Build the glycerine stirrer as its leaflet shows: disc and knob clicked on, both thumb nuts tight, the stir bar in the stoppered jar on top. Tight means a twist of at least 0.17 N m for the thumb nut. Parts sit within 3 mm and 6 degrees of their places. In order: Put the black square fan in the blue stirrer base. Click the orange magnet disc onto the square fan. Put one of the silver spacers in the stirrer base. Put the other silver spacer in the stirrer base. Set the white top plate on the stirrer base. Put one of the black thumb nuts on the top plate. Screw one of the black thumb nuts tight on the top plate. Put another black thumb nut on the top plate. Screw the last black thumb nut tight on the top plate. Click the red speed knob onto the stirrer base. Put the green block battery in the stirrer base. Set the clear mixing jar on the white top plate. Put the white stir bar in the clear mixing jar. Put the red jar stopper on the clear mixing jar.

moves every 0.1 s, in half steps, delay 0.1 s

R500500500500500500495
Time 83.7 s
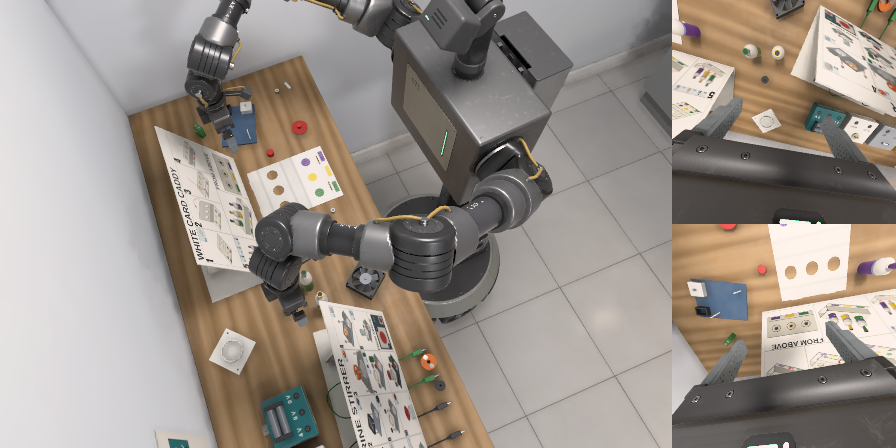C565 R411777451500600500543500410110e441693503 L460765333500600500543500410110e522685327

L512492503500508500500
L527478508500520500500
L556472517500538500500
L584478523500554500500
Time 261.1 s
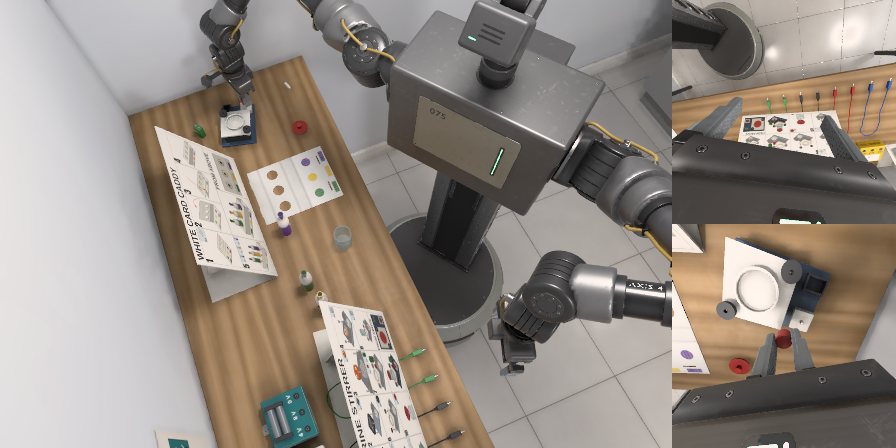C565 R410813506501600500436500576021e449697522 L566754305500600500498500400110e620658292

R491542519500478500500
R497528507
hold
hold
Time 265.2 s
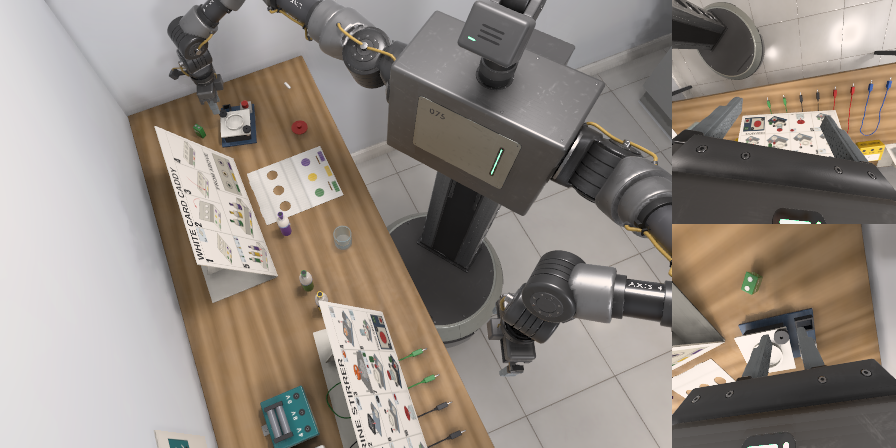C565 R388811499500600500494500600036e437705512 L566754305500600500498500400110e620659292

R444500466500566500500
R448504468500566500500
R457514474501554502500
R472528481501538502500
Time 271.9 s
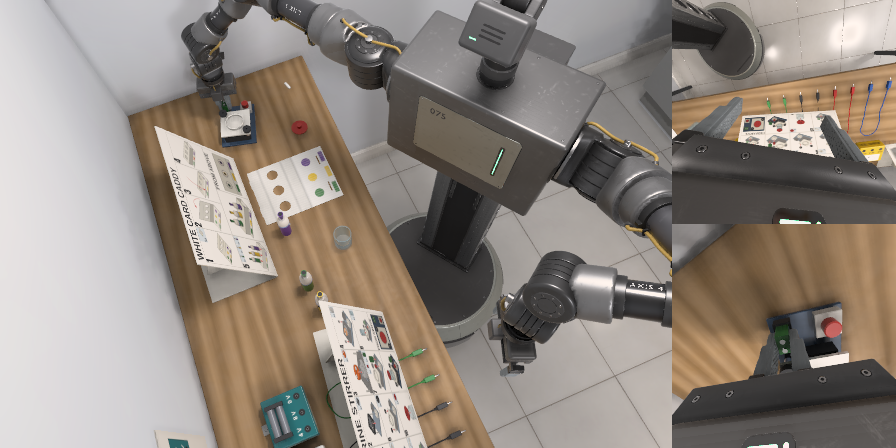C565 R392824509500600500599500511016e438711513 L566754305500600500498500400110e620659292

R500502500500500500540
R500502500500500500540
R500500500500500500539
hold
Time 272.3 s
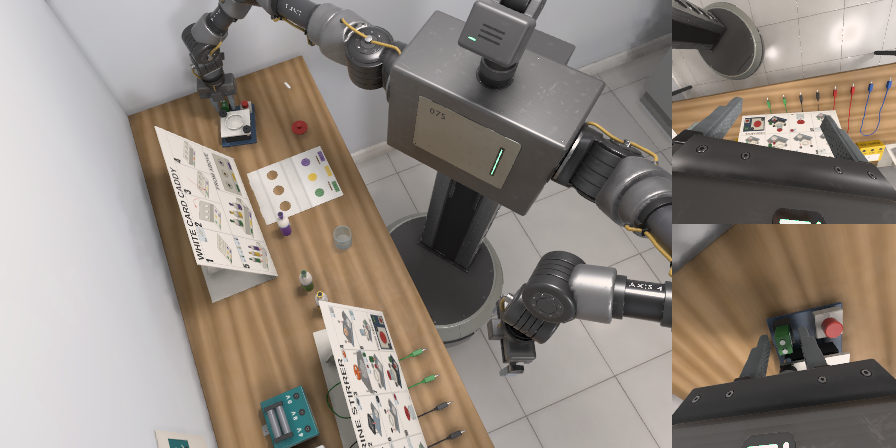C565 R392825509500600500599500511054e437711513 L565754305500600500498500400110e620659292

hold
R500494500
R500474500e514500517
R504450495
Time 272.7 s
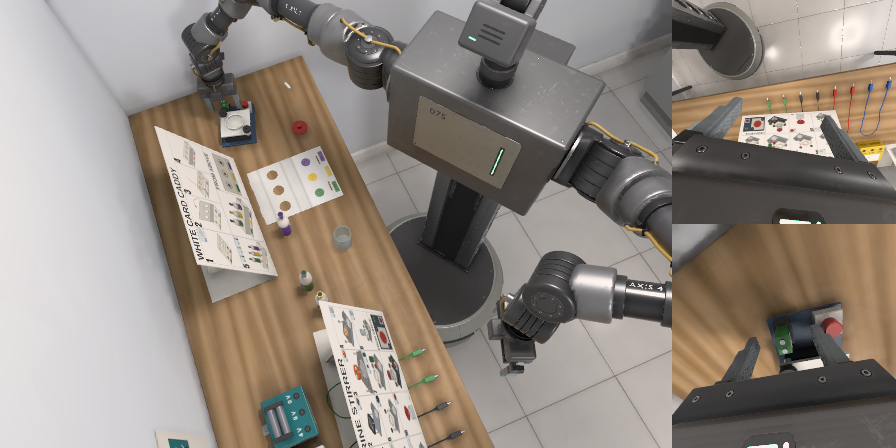C565 R392824509500600500599500511072e438711513 L566754305500600500498500400110e620658292

R514434471
R525432443500498500500
R536442416500496500500
R541460402502496499500
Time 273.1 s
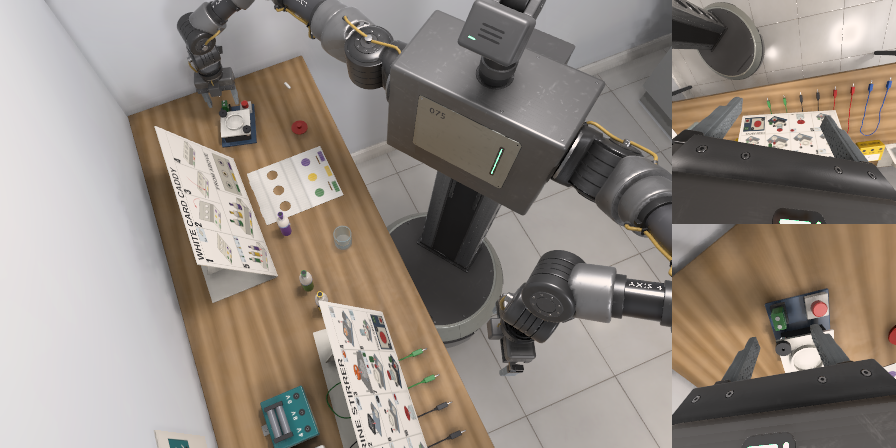C565 R395811502499600500599501512072e445708519 L566754305500600500498500400110e620658292

R541474392500496497500
R540482391500496497500e478508483
R541486392499496498500
R540486391500496500500
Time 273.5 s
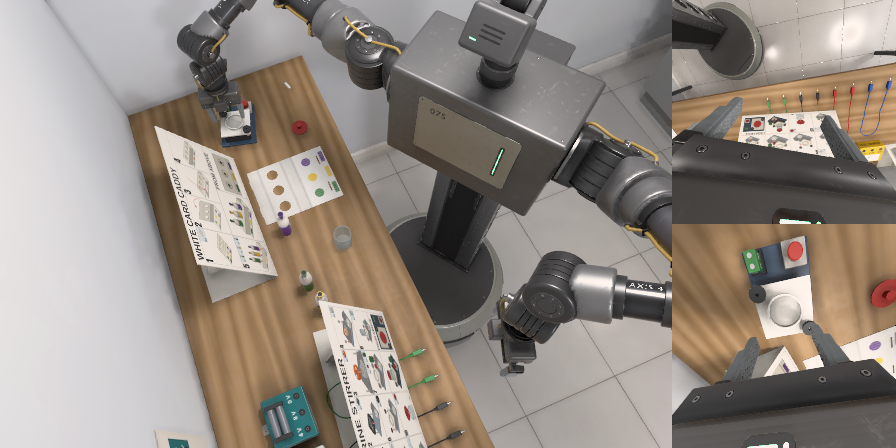C565 R403806480500600501599500515072e441708517 L566754305500600500498500400110e620659292

R542488389500496500500
R540492388500496500500
R538494392499496498500
R539496389499494498500
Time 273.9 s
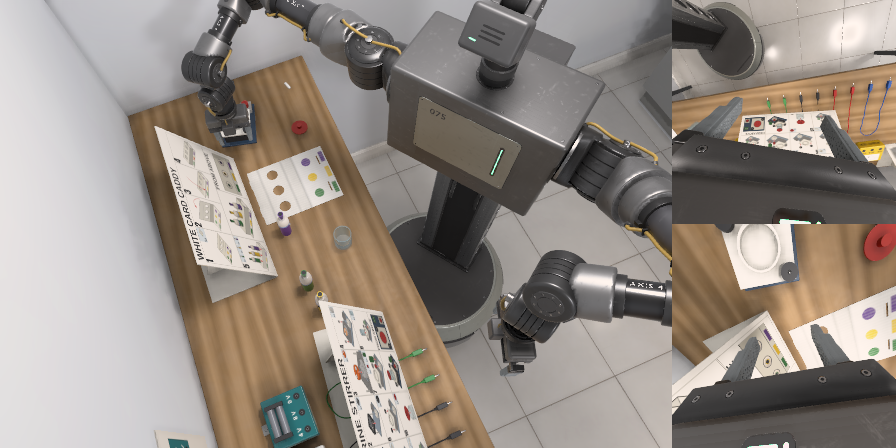C565 R411804458499600501598501518072e432709506 L566754305500600500498500400110e620659292

R541498392500494500500
R544498390
R547498393500496500500e446508401
R549498394500494500500e451504393
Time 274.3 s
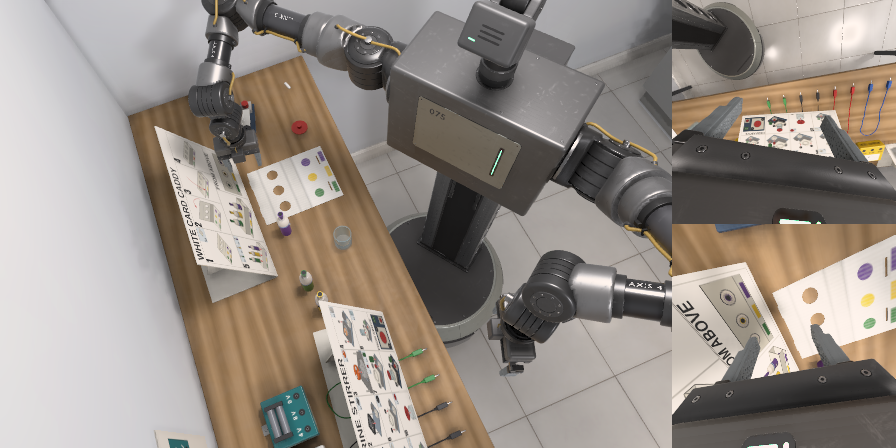C565 R419803439499600501598501521072e423711493 L565754305500600500498500400110e620659292

R555498397500494500500e456502384
R562500402500494500500e464508381
R570500406500494500500e470496369
R577502411500494500500e477484361
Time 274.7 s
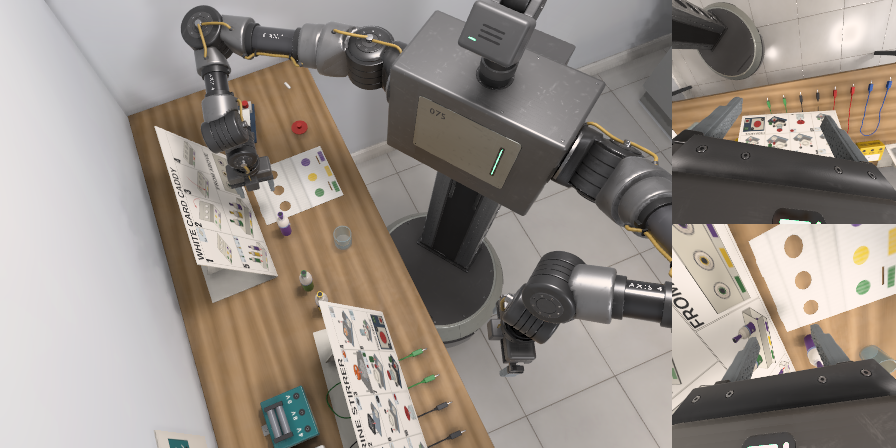C565 R429803418498600501597501524072e414712470 L566754305500600500498500400110e620658292

R581500418500494500500e487484362
R590502426500494500500e499496361
R598504438500492497500e513490356 Le502500499
R603508451500492497500e524492358
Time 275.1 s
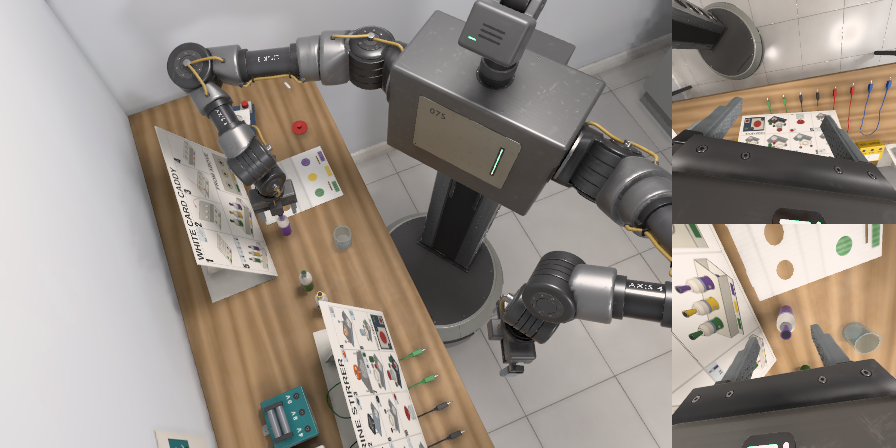C565 R448804399498600501596501529072e412710434 L566754305500600500498500400110e620659292

R608508465499492498500
R613514479499494498500
R613520490499494498500e556526365
R605526499499494498500e568522368
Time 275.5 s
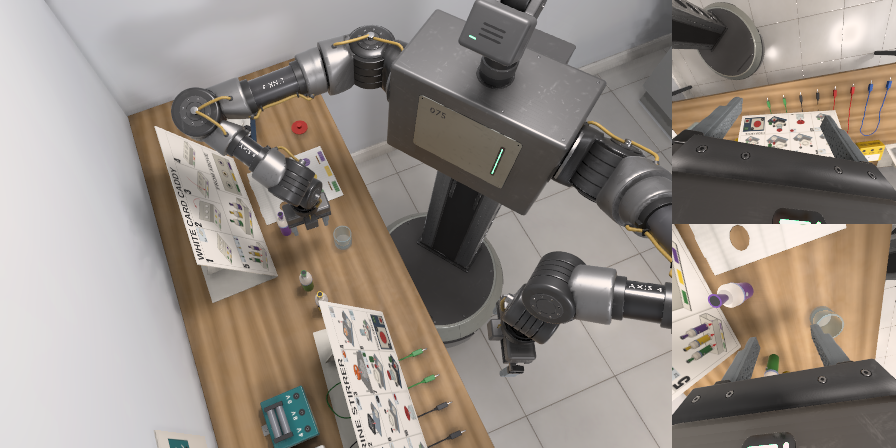C565 R470806392499600501594501534072e421713406 L566754305500600500498500400110e620658292

R580534505499494498500e559532404
R551534506e539540448
R522524507e514528482
R505510504
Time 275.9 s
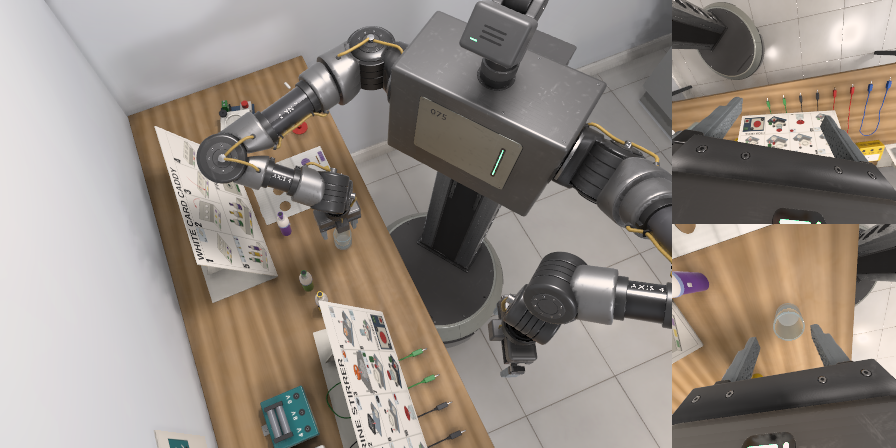C565 R484812392499600500593501536072e429718393 L566754305500600500498500400110e620658292

R498502501
hold
hold
R501522502
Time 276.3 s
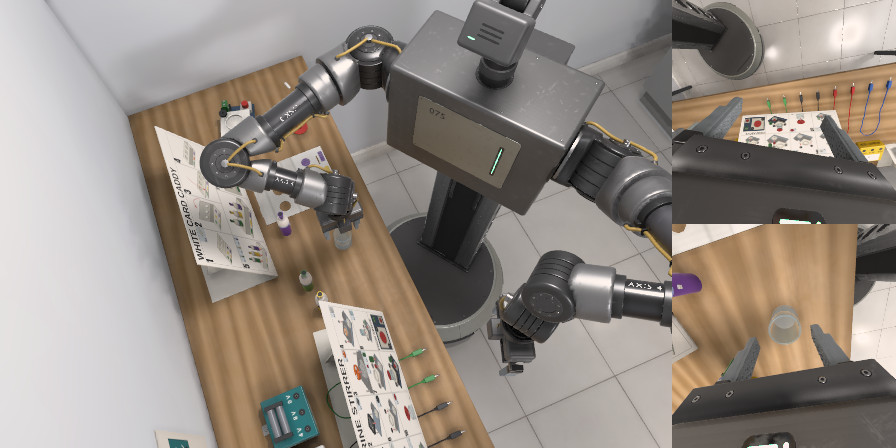C565 R485813393500600500593500536072e430719392 L565754305500600500498500400110e620659292

R501544502499498498500
R500554503
R498546501
R501530502
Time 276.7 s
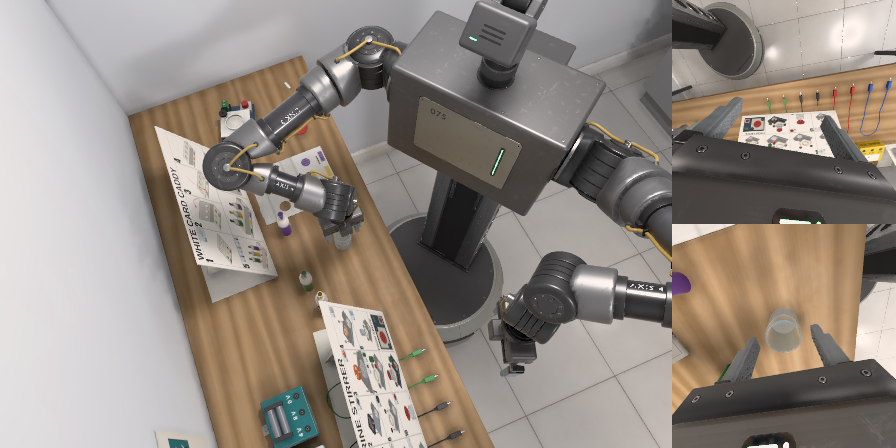C565 R485821393500600500593500537072e429728396 L566754305500600500498500400110e620659292

hold
hold
hold
hold
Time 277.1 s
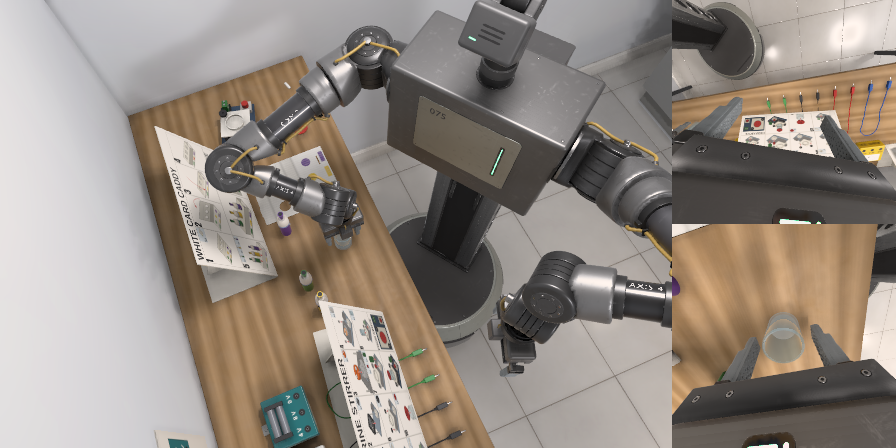C565 R485824393500600500593500537072e429730396 L566754305500600500498500400110e620659292

R498500501500500500469
hold
R500500500
hold
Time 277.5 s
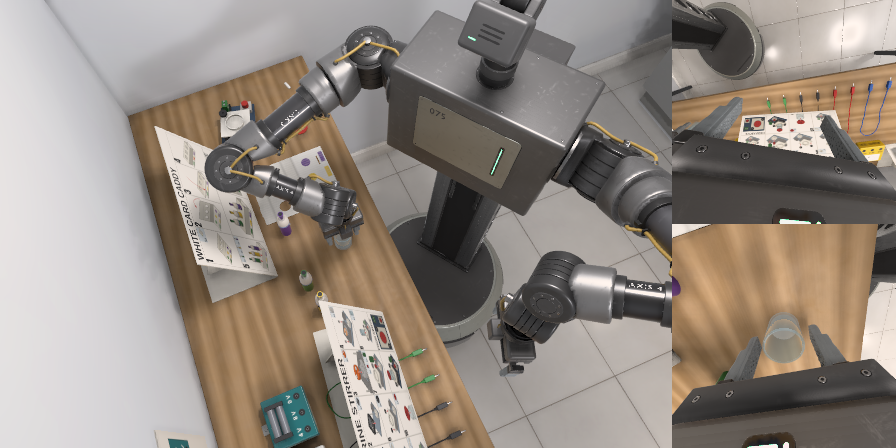C565 R485824393500600500593500537060e429730396 L565754305500600500498500400110e620659292

hold
hold
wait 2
R493478505
R485458513
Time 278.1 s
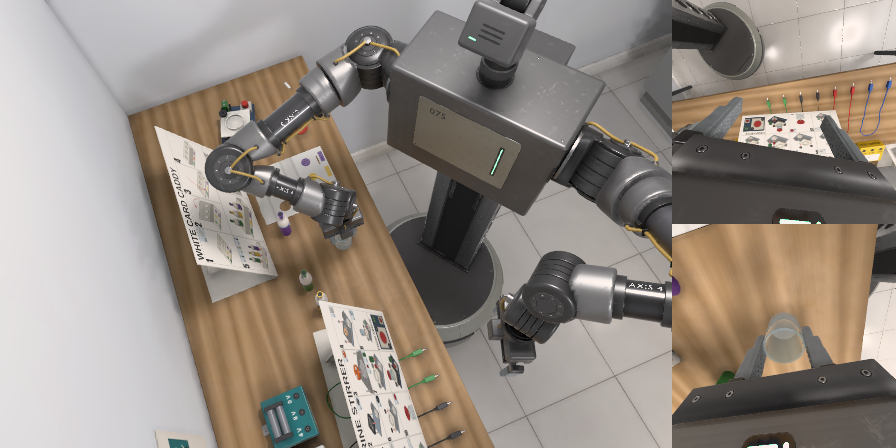C565 R485824393500600500593500537049e429729396 L566754305500600500498500400110e620659292

R458456535502500499500
R433470558503502498500
R417478574505502497500e428464644
R415482577e439466659
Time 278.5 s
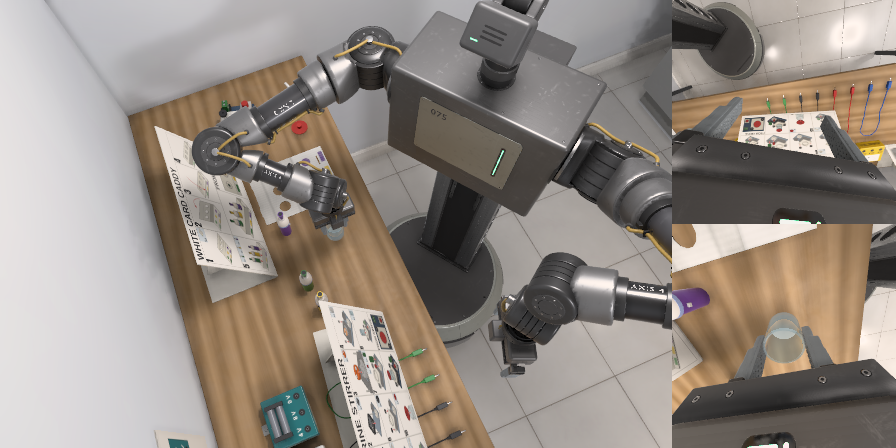C565 R478816399501600501593499537049e421723407 L566754305500600500498500400110e620659292

R418482578500502497500e455466672
R422480577
R428474581
R429468580498500501500
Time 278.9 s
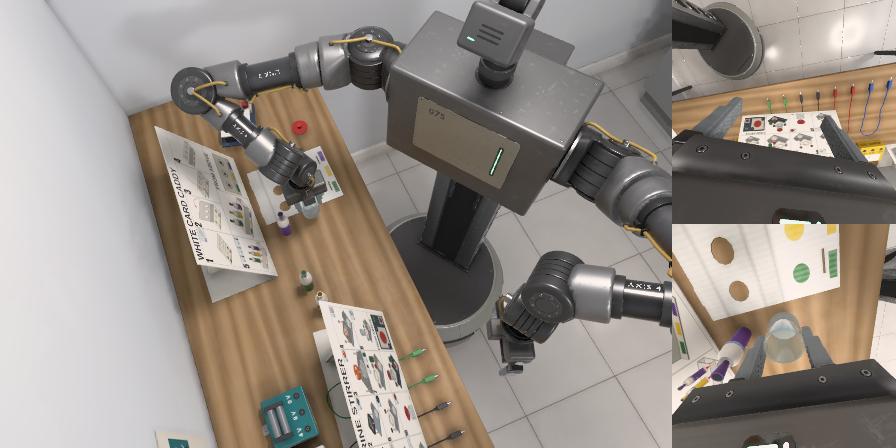C565 R459812417503600502593496536049e411714451 L565754305500600500498500400110e621659292

R430468584
R430468584498500501500
R433468585500500503500
R434470586
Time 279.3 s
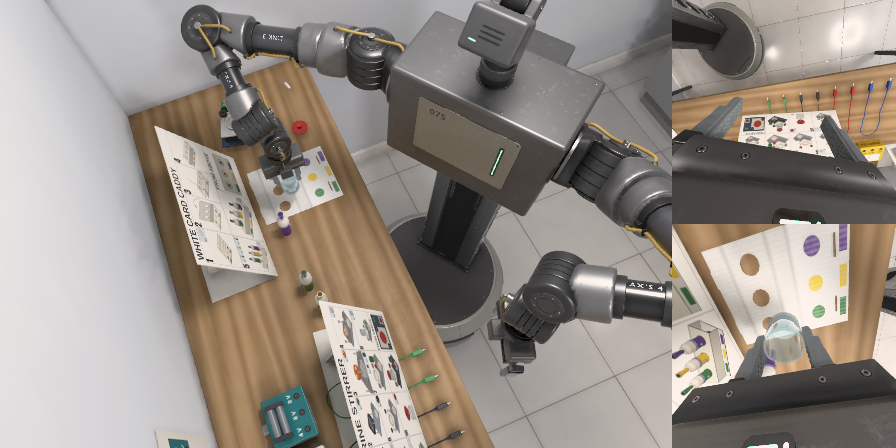C565 R447806432503600501593497536049e417711479 L565754305500600500498500400110e620659292

R435474588502502503500
R435478591505502504500e566500600
R432484590505500504500e557482577
R428488593505498504500e552470563
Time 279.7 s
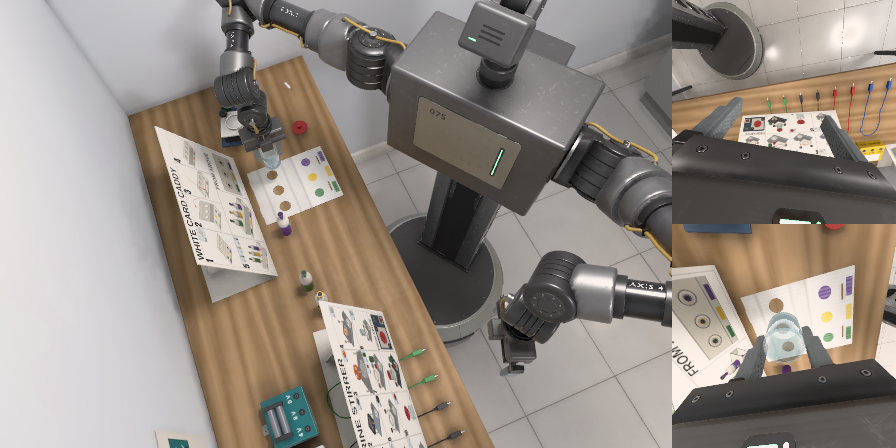C565 R434800450502600501594498535049e431712506 L566754305500600500498500400110e620659292

R429490590e545464549 Le500498500
R429492590502500503500e541456540
R429496590
R428500588500500503500
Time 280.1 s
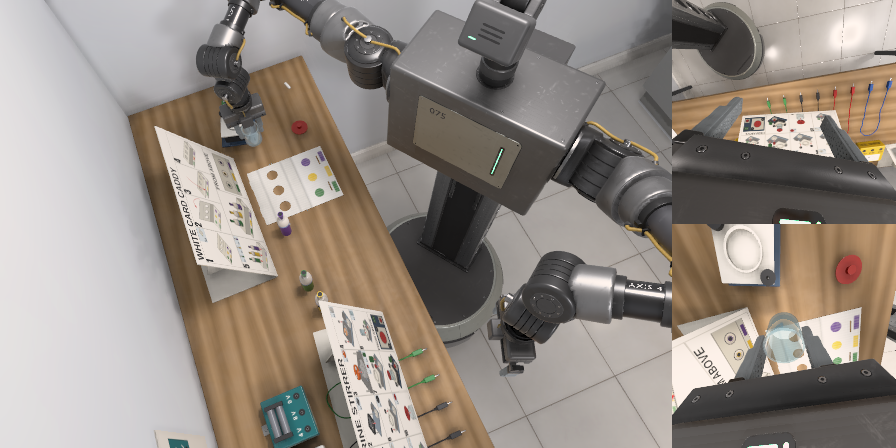C565 R418798471500600503593499536049e443703518 L566754305500600500498500400110e620658292

R432510583496498501500
R436520580496498501500
R454530560
R473534534498500501500
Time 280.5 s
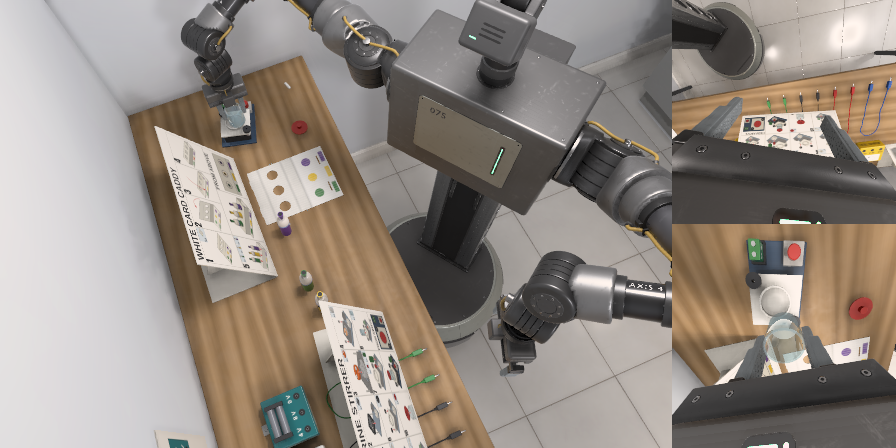C565 R404801488500600501593499537049e446702520 L566754305500600500498500400110e620658292

R489524513
R497510502
hold
hold
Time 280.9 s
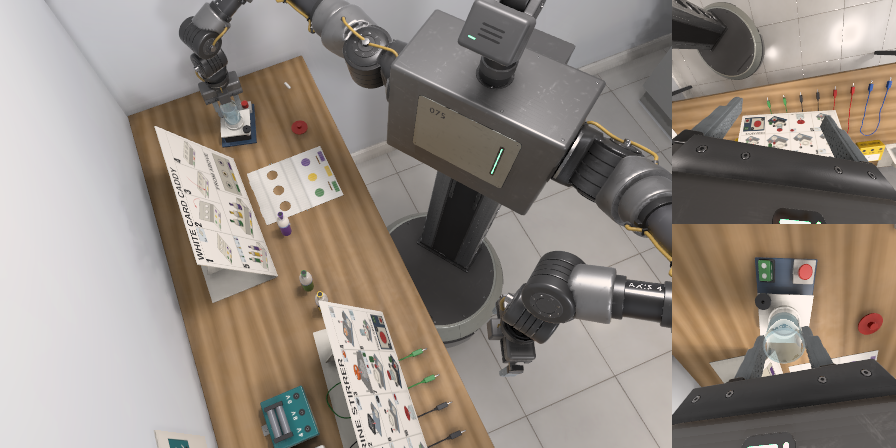C565 R402805491500600500593500537049e445703519 L565754305500600500498500400110e620658292

hold
R500512500
R501524502e495510496
R502530503e494514495
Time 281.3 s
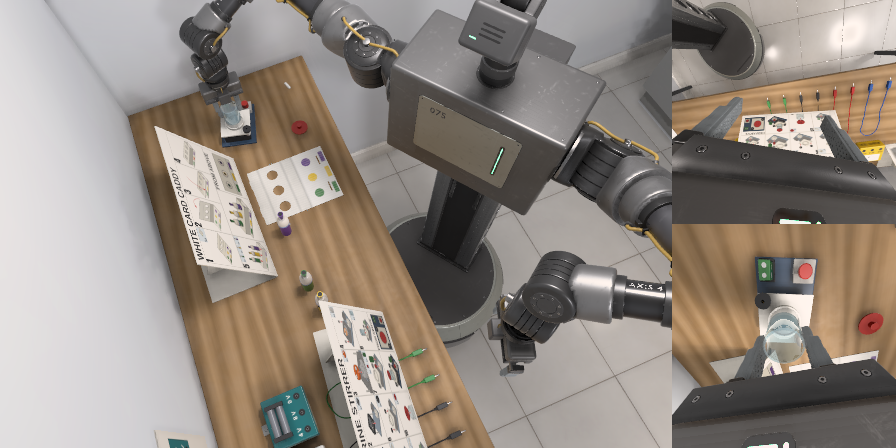C565 R402807491500600500593500537049e444703519 L566754305500600500498500400110e620658292

R501526502
hold
R500504500
hold
